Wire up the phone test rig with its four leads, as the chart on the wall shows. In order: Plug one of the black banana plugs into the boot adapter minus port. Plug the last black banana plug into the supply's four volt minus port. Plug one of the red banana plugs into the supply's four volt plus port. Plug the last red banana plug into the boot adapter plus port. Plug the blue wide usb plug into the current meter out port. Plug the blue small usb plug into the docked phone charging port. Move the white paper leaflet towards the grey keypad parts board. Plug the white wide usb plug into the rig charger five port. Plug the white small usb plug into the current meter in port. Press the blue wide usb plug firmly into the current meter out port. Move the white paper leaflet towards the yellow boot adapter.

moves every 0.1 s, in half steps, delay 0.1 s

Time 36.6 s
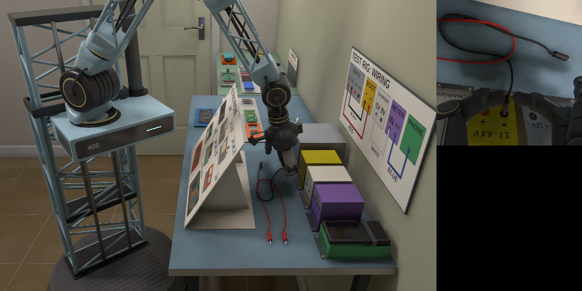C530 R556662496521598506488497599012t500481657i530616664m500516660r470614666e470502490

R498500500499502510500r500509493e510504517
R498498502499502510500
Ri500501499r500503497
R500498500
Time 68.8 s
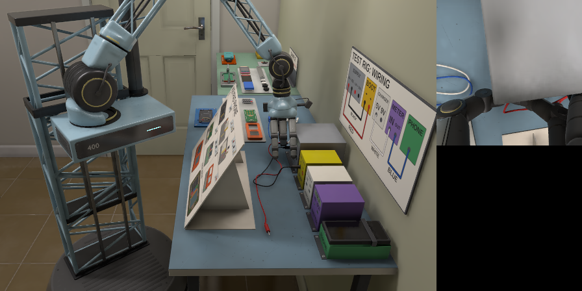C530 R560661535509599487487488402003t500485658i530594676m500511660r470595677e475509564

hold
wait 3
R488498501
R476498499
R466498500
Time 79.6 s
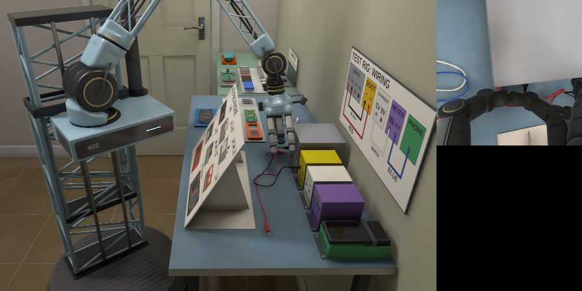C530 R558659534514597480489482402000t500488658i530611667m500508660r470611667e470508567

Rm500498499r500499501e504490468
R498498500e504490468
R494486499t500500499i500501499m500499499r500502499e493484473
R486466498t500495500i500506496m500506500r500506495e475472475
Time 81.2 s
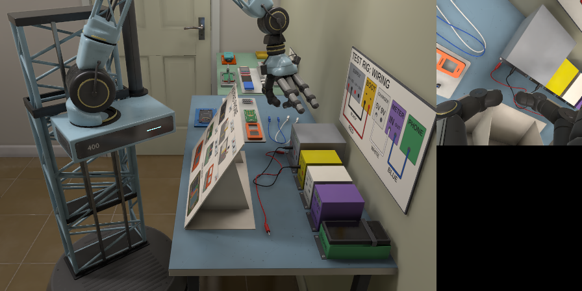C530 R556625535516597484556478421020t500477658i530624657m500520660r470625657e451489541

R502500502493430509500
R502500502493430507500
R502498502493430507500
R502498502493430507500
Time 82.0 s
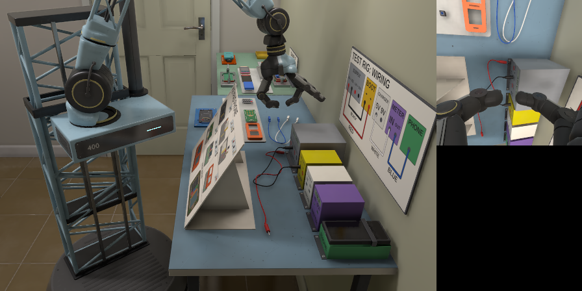C530 R557625536518598491598482507020t500477658i530624657m500520660r470625657e451488531

R502500502492428503500
R500500500492430503500
R500504502492430503500
R500512502492430501500
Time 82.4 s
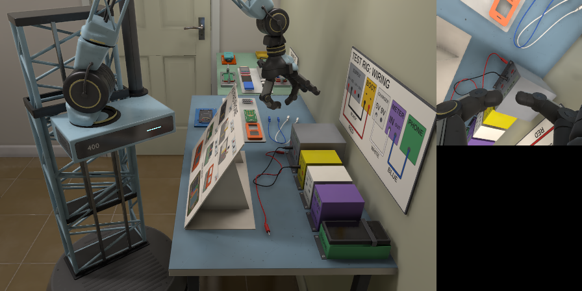C530 R557625536520598494586486549020t500477658i530624657m500520660r470625657e451487526

R502536502492436501500
R502570502492446501500
R502600502494462499500e561530499
R500610500498480500500
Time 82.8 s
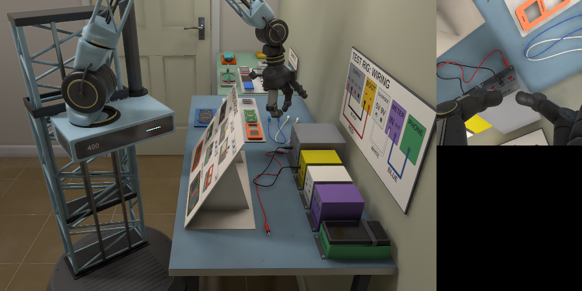C530 R557632537521598497556490582020t500477658i530624657m500520660r470625657e456489522

R498598500
R500574500
R500546500
R498518500
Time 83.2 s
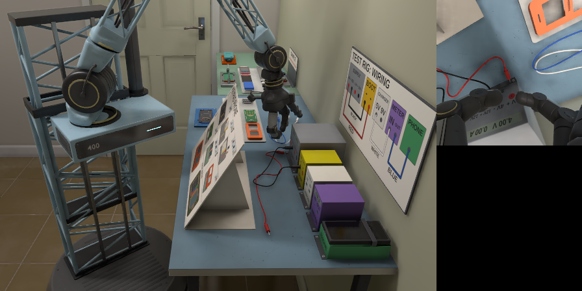C530 R558653537520598498549491587020t500477658i530624657m500520660r470625657e468496523

hold
hold
hold
hold
R500520500498498500500t500499500m500501500
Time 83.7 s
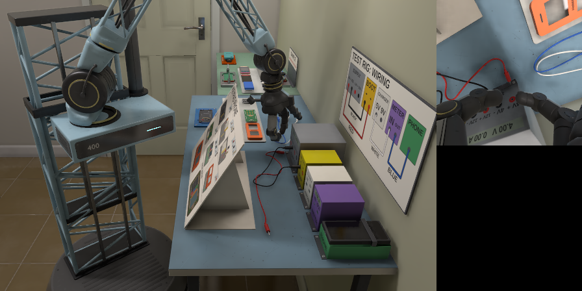C530 R557654537521598498549491587020t500477658i530624657m500520660r470625657e470497524

R500540500498496500500
R502560500498496502500
R502564500498496502500
R500554500
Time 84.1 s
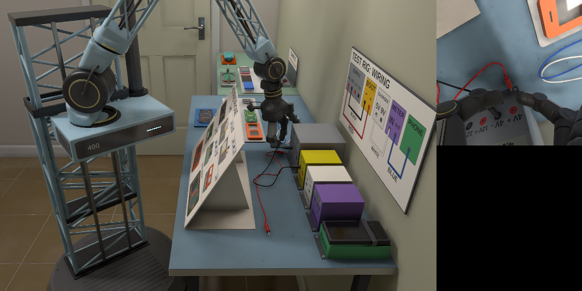C530 R558663537520598497547493588021t500477658i530624657m500521660r470625657e475501525

R500542502
R500530502
R500526500
R500516498
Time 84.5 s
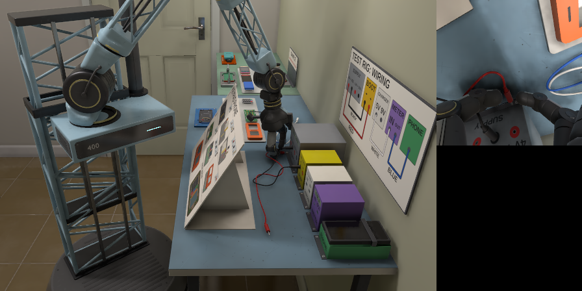C530 R558671537520598497546493588021t500477658i530624657m500521660r470625657e481506528

hold
hold
Rt500501501m500498499
Rt500504501m500495500
Rm500495500
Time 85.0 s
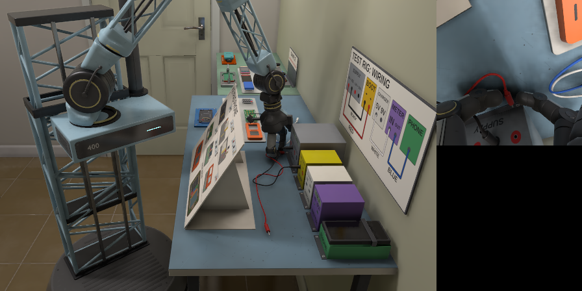C530 R558672537520598497546494588020t500477657i530624657m500521660r470625657e482507528

Rm500495500
Rt500503501m500495500
Rt500503501m500495500
Rm500495500
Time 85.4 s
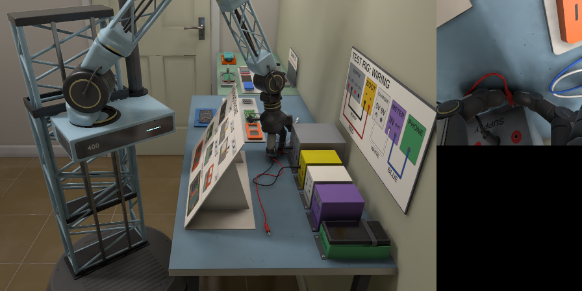C530 R558672537520598497546494588010t500481657i530624657m500514660r470625657e482507528

Rt500499500m500499499
Rt500501500i500498502m500496498r500499501
Rt500503499i500493506m500494497r500495505
Rr500491507
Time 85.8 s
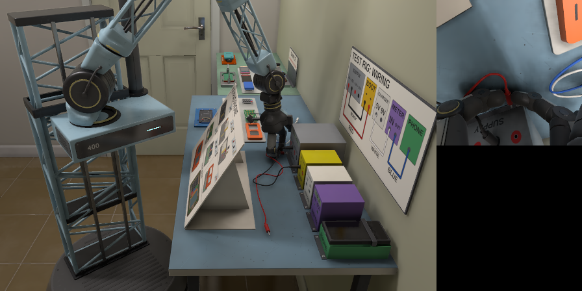C530 R558672537520598497546494588007t500482657i530624658m500512660r470624657e482507528

Ri500492506r500491507
Ri500492506r500492506
Ri500492506r500492506
Ri500492505m500496498r500492505
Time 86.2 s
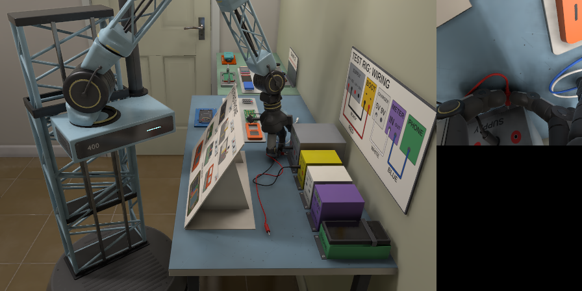C530 R558672537520598497546493588004t500483657i530616664m500510659r470615665e482507528

Rt500503499i500492505r500492505
hold
Ri500492505m500496498r500494503
R498496500r500498501
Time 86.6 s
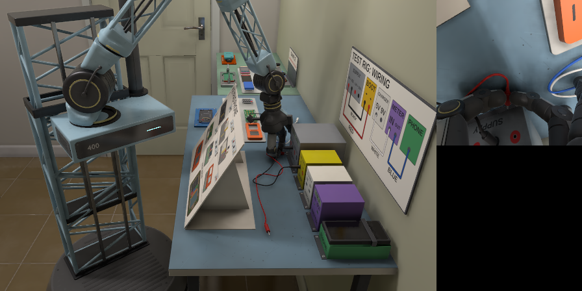C530 R558672538520598498546493588004t500483657i530613666m500510659r470606671e482506527

R494486499i500494504r500503498
R492478501498498500500t500503499i500497502m500495498r500507496
R494474501t500504499
R494464501496490502500t500504498i500499501m500494497r500501499
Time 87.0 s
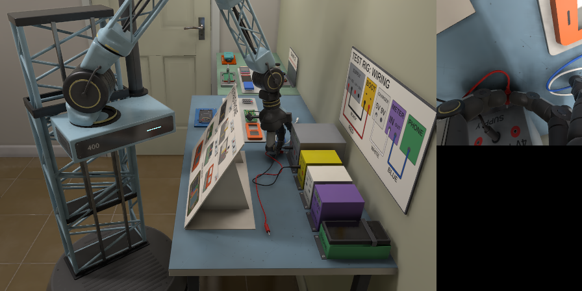C530 R557669538520598497546493589004t500483657i530608669m500510660r470608669e480505527

R490454497490478503500t500504498i500494504r500494503
R487448494485464504500t500505498i500492505m500493497r500492505
R489454493481458506500i500492505m500492496r500492504
R493474491481458506500t500506497i500494503m500490495r500492504
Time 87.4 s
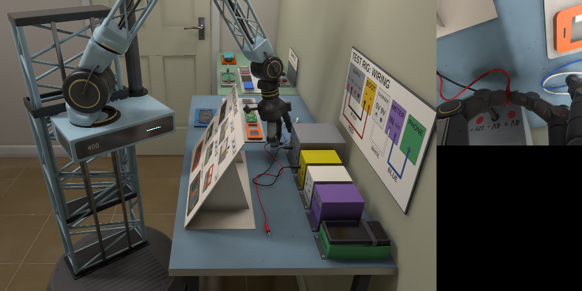C530 R555660537519598494529500596003t500484658i530603672m500510660r470603672e474500526

R499496494483458504500t500507496i500495502m500489494r500494503
R505510495485464504500t500508496i500497501m500488493
R513512495488472503500i500498501m500487493
R514508498492482501500t500509495m500486492
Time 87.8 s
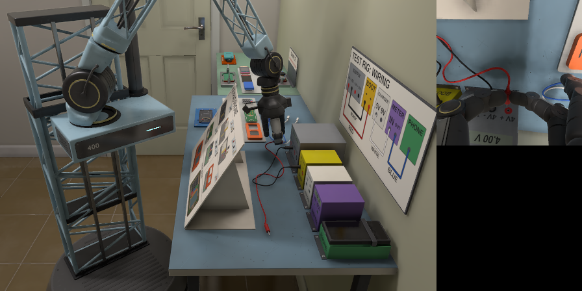C530 R555660535519598488502512599003t500484658i530597675m500510660r470597675e473499526

Ri500498501r500499500
Rt500507496i500498501m500490494r500498501
R498500500500500500500t500505497i500498501m500493496
hold
R500500500
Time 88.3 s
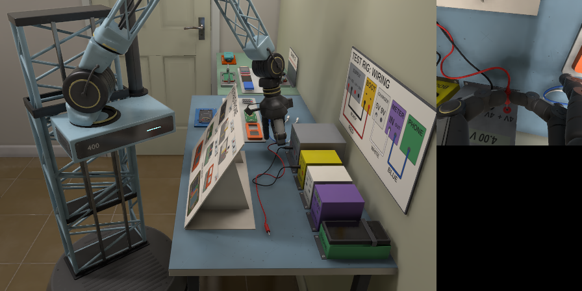C530 R556660535519597487497514599003t500484658i530595676m500510661r470595676e475501527

R504500500500500498500
R508500501500498496500
R508500499
R508502499
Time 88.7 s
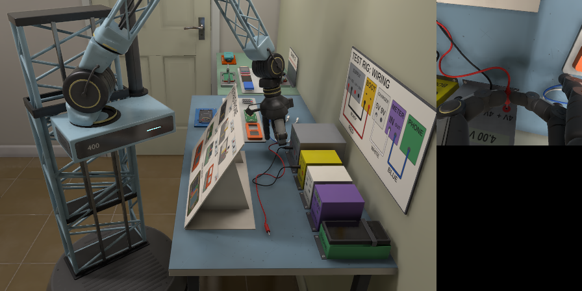C530 R557660535521597487496514599003t500484658i530595677m500510661r470594677e475501527

R508502499
R506504501
R506500499
R508498499
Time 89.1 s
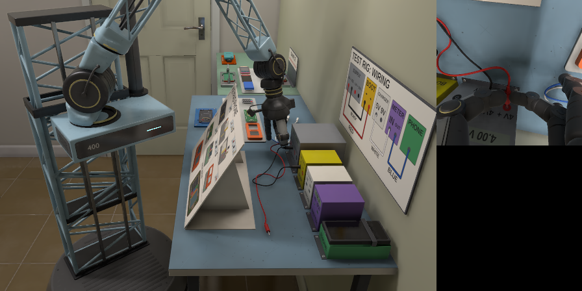C530 R559661535521597487496514599003t500484658i530595677m500510661r470594677e476501527

R510498501
R510498501m500492495
Rm500493496
hold
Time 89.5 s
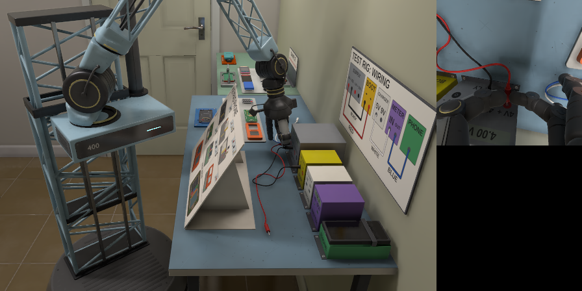C530 R561661535521597487496514599003t500484658i530595677m500510661r470594677e476502527

hold
R498500500
R496500502
hold
hold
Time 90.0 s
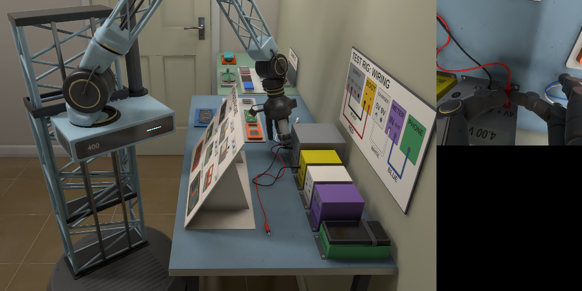C530 R560661536521597487496514599003t500484658i530595677m500510660r470594677e476502527

hold
R498500500
R498502500
hold
hold
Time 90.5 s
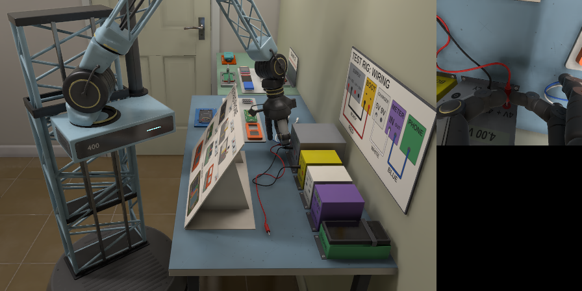C530 R560661536521597487496514599003t500484658i530595677m500510660r470594677e476502527

hold
hold
R504500498
R506498499
R508498499
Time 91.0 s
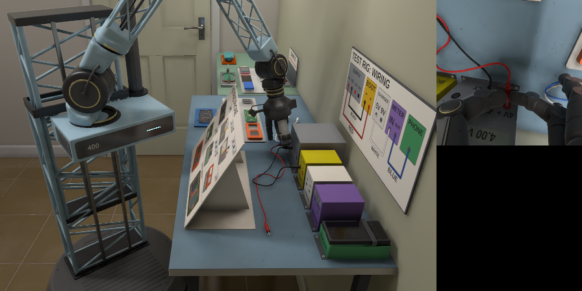C530 R560661535521597487496514599003t500484658i530595677m500510660r470594677e477502527

R506498499
R508500499
R508500501t500504499m500495498
R508498501t500504498m500494497
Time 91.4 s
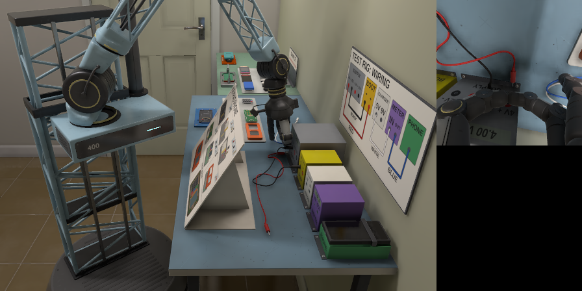C530 R562661535521597487496514599000t500486657i530595677m500506658r470594677e477503526

Rt500505498m500492496
Rt500506497m500491495
Rt500507497m500490495
Rm500489494
hold
Rt500507497
R494498501500502500500i500502499m500490494r500502499
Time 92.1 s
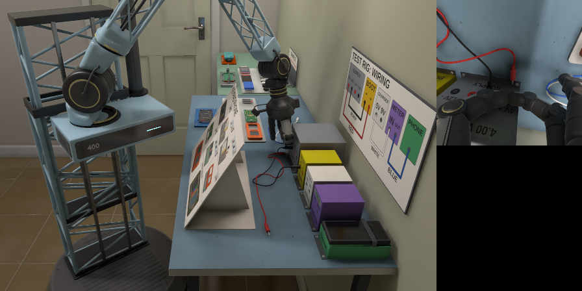C530 R563661535521597487496514599000t500488657i530595677m500505659r470594677e478503526

R477496505504510498500t500501498i500512494m500498497r500512494
R467494508508518499500t500492501i500524486m500510501r500517491
R471498509514522500500t500489501i500520487m500515502r500521487
R483506508518524500500i500515489m500514502r500517488
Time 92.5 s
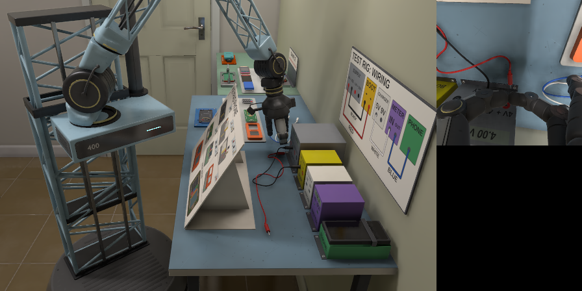C530 R558660537521597489504511599002t500485657i530611668m500510659r470607670e475501527

R489510509522524503500i500510492r500514489
R491516507522520503500i500508493m500503500r500509492
R496532498516514502500t500499500
R501544490510510501500
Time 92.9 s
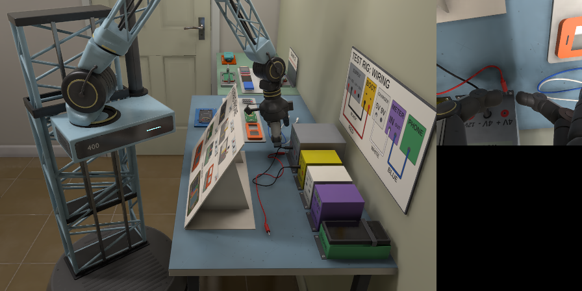C530 R556662538519598499519497598020t500477658i530623658m500521660r470623658e475501521

R503542490t500501500i500505496m500499500
R503536488i500505496
R503532488
R501524492t500500501
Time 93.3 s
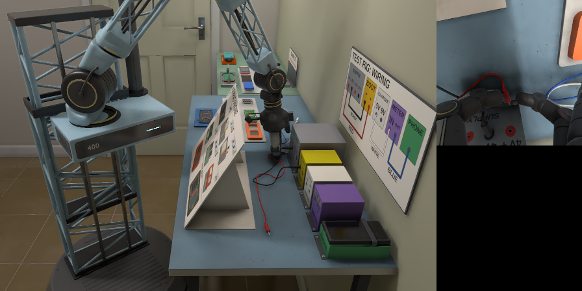C530 R557670536518598501522495597019t500478657i530623658m500520660r470624657e481505518

R501512494
R498504498t500500501m500499500
Rt500503501m500495500
Rt500503501
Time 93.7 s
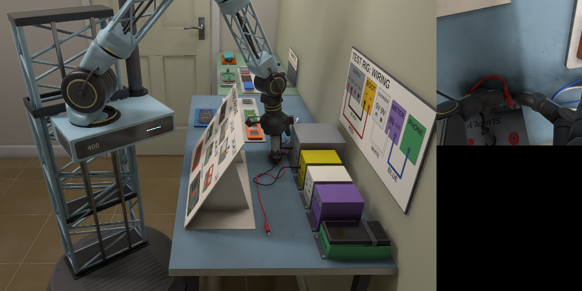C530 R557672535519598501522495597017t500479657i530625657m500520660r470624657e483507518

Rt500503501m500495500
Rt500503501m500495500
Rt500503501m500495500
Rt500503501m500495500
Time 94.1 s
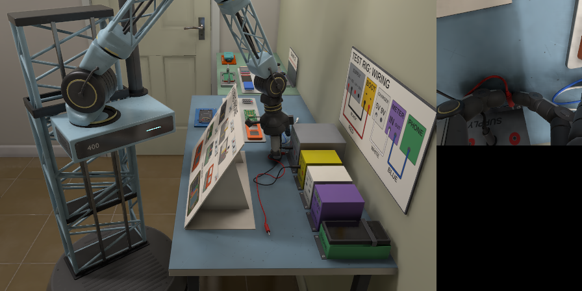C530 R557672535518598501522495597008t500482657i530625657m500514660r470624657e483507518

Rt500499500i500499500m500498499r500500501
Rt500502499i500496503m500494497r500498503
Ri500493506r500493506
Ri500492506r500493506
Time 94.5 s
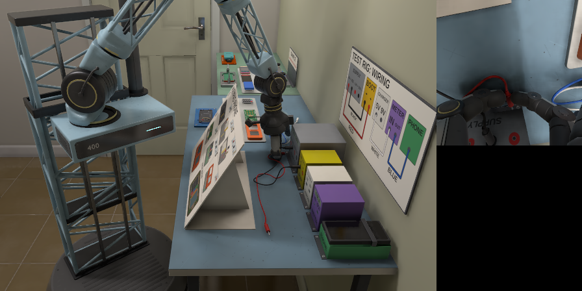C530 R557672535518598501522495597006t500483657i530622659m500512660r470624658e483507518

Ri500492506r500492506
Ri500492506r500492506
Ri500492506r500492506
Rr500492505
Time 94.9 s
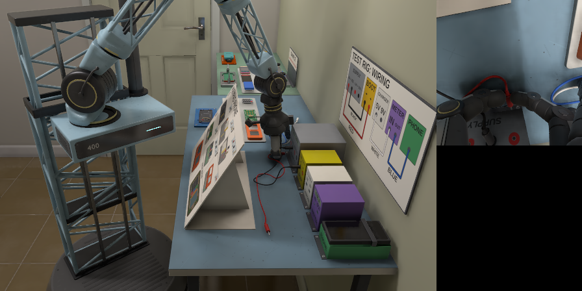C530 R557672535519598502522494597006t500483657i530617663m500511660r470614665e483507518

Ri500492506r500492505
Rr500493504
Rr500493504
hold
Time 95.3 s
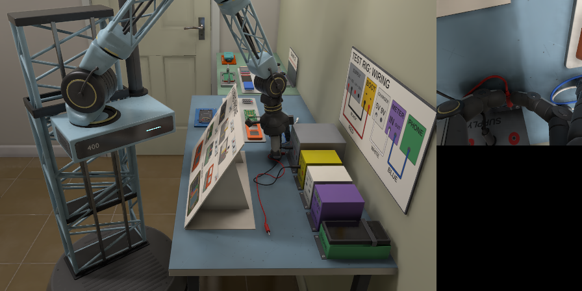C530 R557672536519598502522494597005t500483657i530616664m500511660r470606671e483507517

hold
Ri500492505r500495502
R498500500t500503499r500499500
R496490500i500494504m500495497r500503498
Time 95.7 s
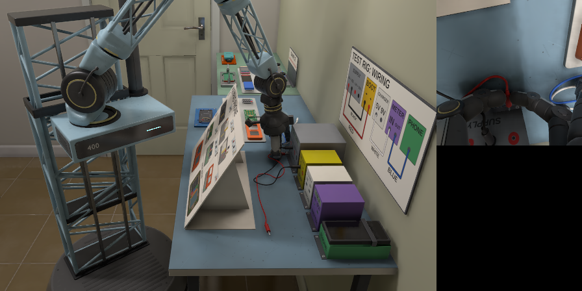C530 R557672536519598503522493597005t500483657i530615665m500511660r470604672e483507516

R494480499t500504499i500493504m500494497r500504498
R494470501498498500500t500503499i500496502m500496498r500506497
R491464505498494500500t500504499i500499501m500495498r500503498
R489454505498488500500t500505498i500498501m500494497r500499500
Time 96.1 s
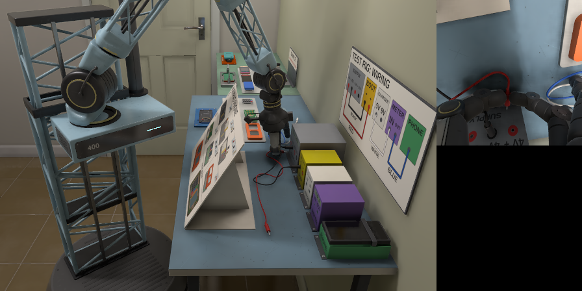C530 R556668536519598502522494597004t500483658i530608669m500510659r470608669e480505516

R489454505494484501500i500497502m500493497r500497502
R492466503485480506500t500506497i500496503m500492496r500497502
R496484500481478510500t500507497i500497502r500497502
R500494498479478510500i500497502m500490495r500497502
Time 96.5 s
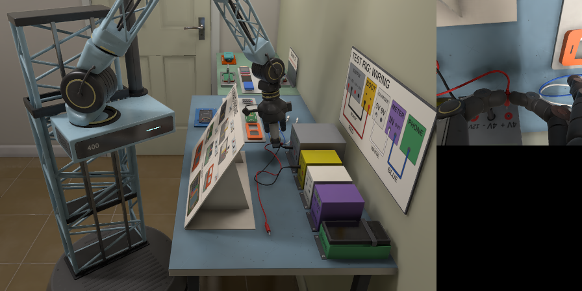C530 R554661536516599498510500599003t500483658i530606671m500510660r470606671e475501516

R503496494479482510500t500508496i500496502m500490494r500497502
R508498497481486508500i500496502m500488493r500496502
R512498497487490506500t500509495i500496502r500496502
Ri500496502m500487492r500495502
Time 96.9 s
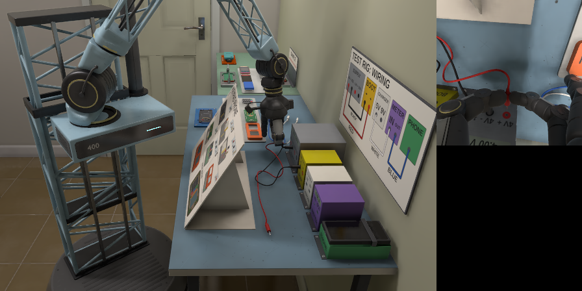C530 R555661535511599488498513599003t500484658i530602673m500510660r470602673e476502521

R504498498t500510495i500495502m500486492r500496502
Rr500496502
Ri500496502r500497502
hold
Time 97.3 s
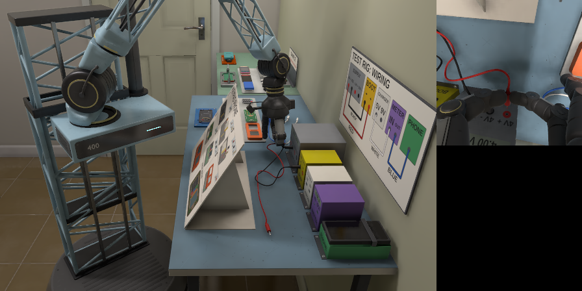C530 R555661535510599486497514599003t500484659i530597675m500510660r470598675e477503522

R504496500500498496500
R504496500499498492500
R506496501499498488500
R506498503499498488500
